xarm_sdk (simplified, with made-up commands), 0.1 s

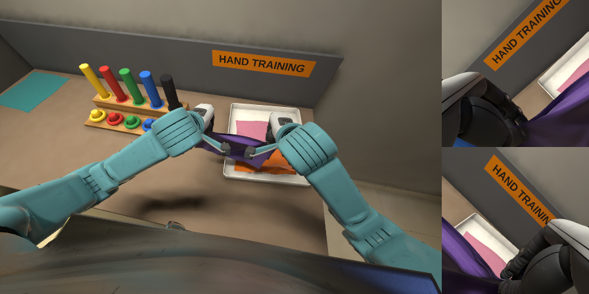R 425 -90 1007, 21 0 -98, 98 0 21, 0, tips 14 32 124, 21 45 124, 5 44 124. L 425 96 1007, 20 0 -98, -98 1 -20, 2, tips 14 -40 124, 21 -54 125, 4 -59 124. Base. Head 9 57. Camera 117 10 1412, 53 8 -84, 15 -99 0
right.set_servo_cartesian([425.0, -89.6, 1007.4, 168.1, -0.2, 90.0])
right.set_gripper_position(0)
right.move_thumb(14.3, 31.8, 124.0)
right.move_index(20.7, 44.9, 123.7)
right.move_middle(4.6, 43.9, 123.9)
left.set_servo_cartesian([425.4, 95.7, 1007.4, -168.3, 0.3, -90.3])
left.set_gripper_position(14)
left.move_thumb(14.3, -39.9, 123.7)
left.move_index(21.2, -54.2, 125.2)
left.move_middle(4.1, -58.6, 124.5)
base.move(0.0, 0.0, 0.0)
head.move(8.5, 57.3)

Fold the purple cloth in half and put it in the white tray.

right.set_servo_cartesian([425.3, -89.5, 1007.2, 168.1, -0.1, 90.0])
right.move_thumb(16.3, 39.3, 122.1)
right.move_index(20.2, 40.8, 122.0)
right.move_middle(4.7, 43.0, 123.4)
left.set_servo_cartesian([425.3, 95.9, 1007.3, -168.3, 0.3, -90.3])
left.set_gripper_position(3)
left.move_thumb(15.7, -46.6, 121.6)
left.move_index(20.3, -49.0, 123.2)
left.move_middle(4.3, -57.7, 123.8)
base.move(2.5, -25.7, 0.1)
head.move(8.4, 57.4)
